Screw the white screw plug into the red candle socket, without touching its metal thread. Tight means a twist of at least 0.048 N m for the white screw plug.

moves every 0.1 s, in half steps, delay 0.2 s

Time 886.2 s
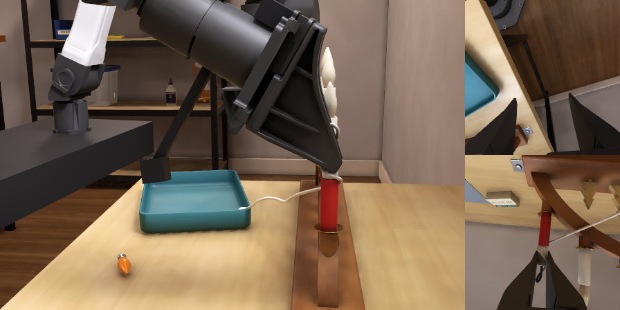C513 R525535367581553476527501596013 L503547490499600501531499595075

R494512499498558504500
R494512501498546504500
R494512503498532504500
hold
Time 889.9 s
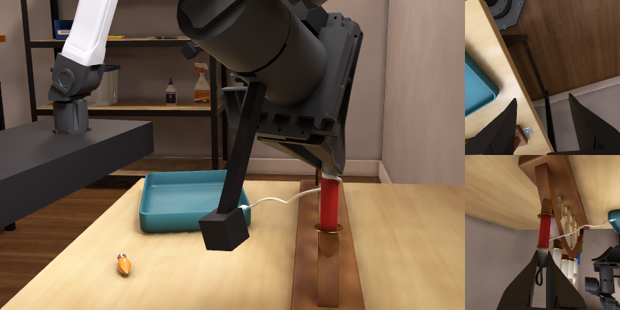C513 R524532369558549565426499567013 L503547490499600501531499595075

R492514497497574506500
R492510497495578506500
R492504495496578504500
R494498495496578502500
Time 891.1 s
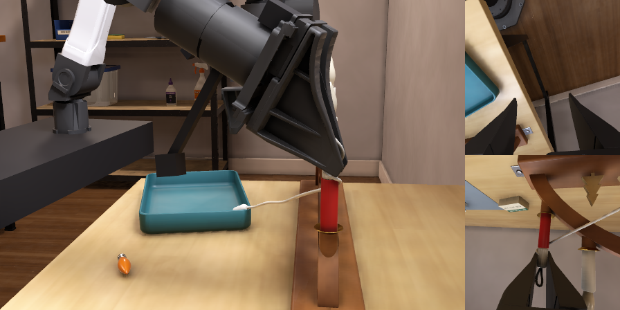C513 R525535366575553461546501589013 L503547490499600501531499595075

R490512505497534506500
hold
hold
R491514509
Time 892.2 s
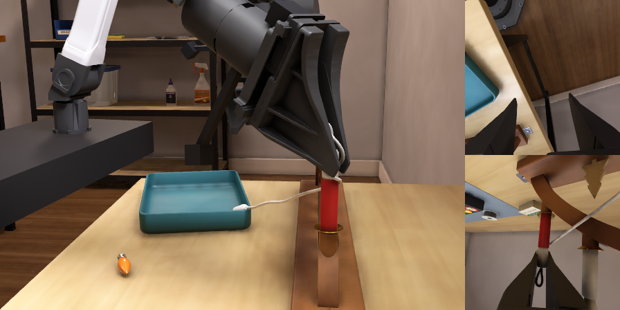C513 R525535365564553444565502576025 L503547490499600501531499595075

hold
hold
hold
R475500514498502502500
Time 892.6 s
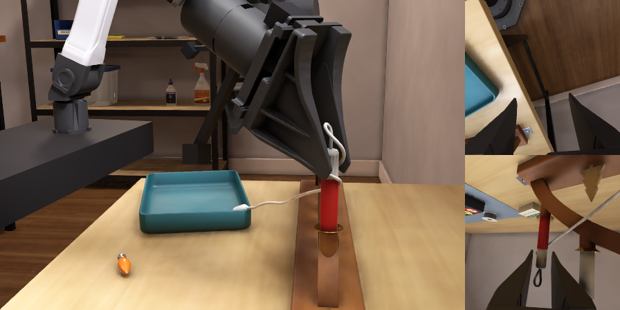C513 R524535366564553444564503576027 L503547490499600501531499595075

R454488524
R423476527
R408460520
R404448499500500500500
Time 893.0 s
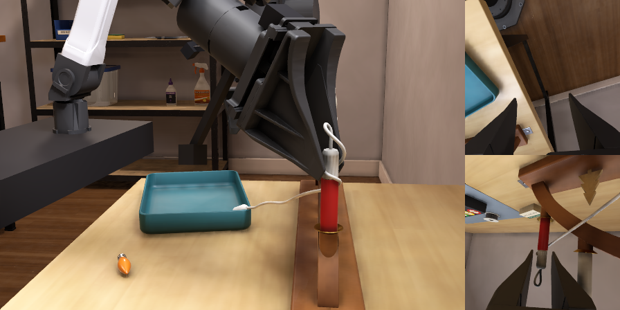C513 R520536368563554444565504576027 L503547490499600501531499595075

R409448484
R425458483502498502500
R439474485
R461488488
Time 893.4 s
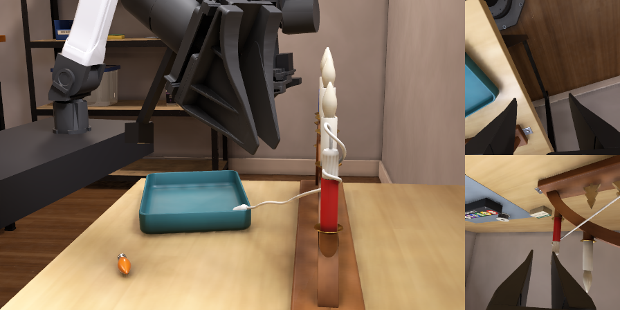C513 R506528368563553444565503576027 L503547490499600501531499595075

R475496490
hold
hold
hold
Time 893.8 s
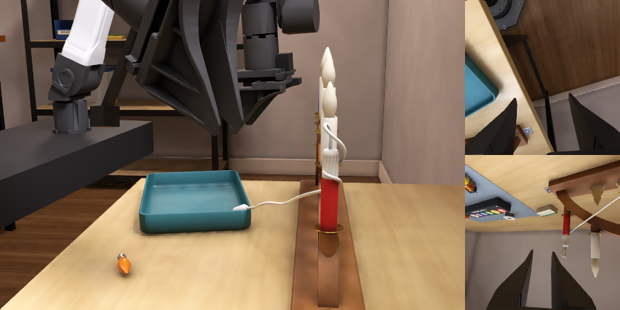C513 R501526367563554445564503577027 L503547490499600501531499595075

hold
hold
hold
hold
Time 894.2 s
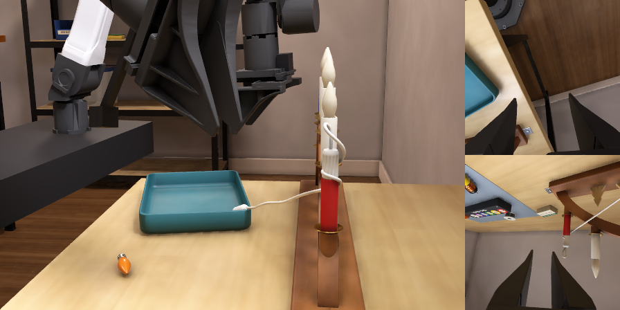C513 R501526367563554445564503577027 L503547490499600501531499595075

hold
hold
hold
hold
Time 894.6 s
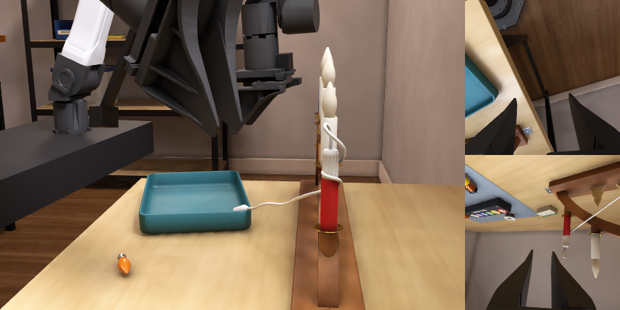C513 R501526367563554445564503577027 L503547490499600501531499595075

hold
hold
hold
hold
hold
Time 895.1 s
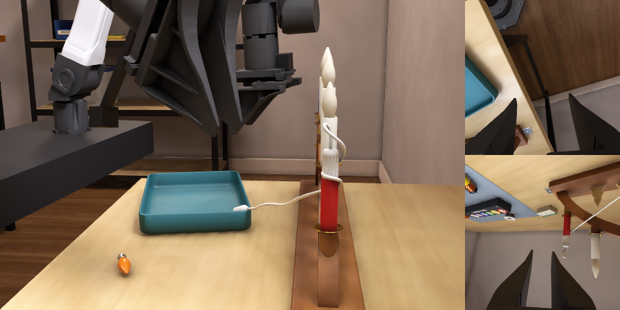C513 R501526367563554445564503577027 L503547490499600501531499595075

hold
hold
hold
hold
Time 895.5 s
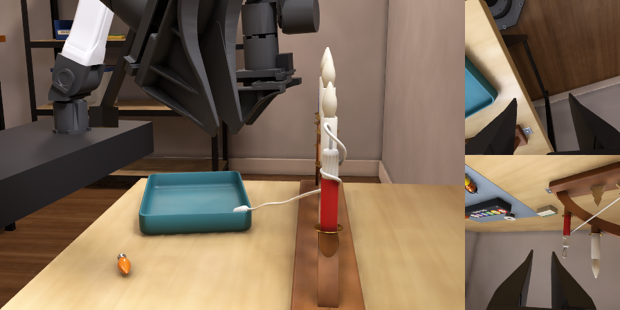C513 R501526367563554445564503577027 L503547490499600501531499595075

hold
hold
hold
hold
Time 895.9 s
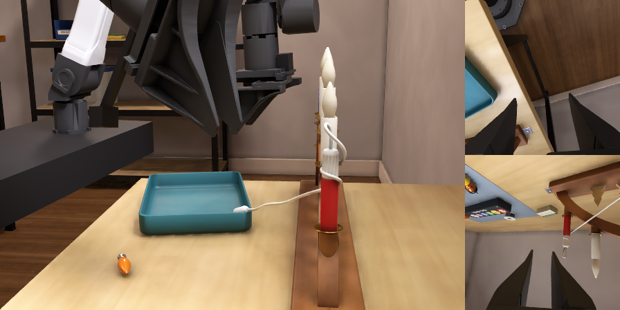C513 R501526367563554445564503577027 L503547490499600501531499595075

hold
hold
hold
hold
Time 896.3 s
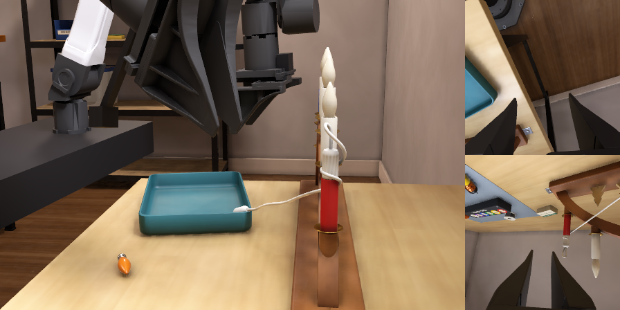C513 R501526367563554445564503577027 L503547490499600501531499595075

hold
hold
hold
hold
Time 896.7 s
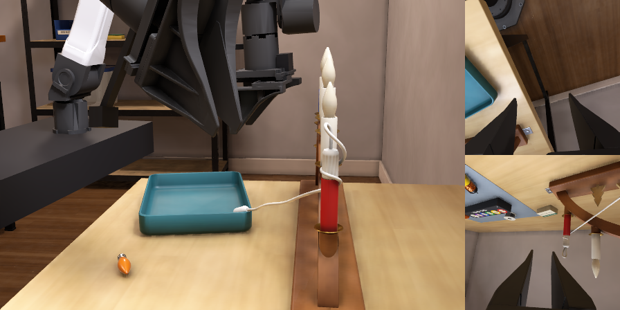C513 R501526367563554445564503577027 L503547490499600501531499595075

done
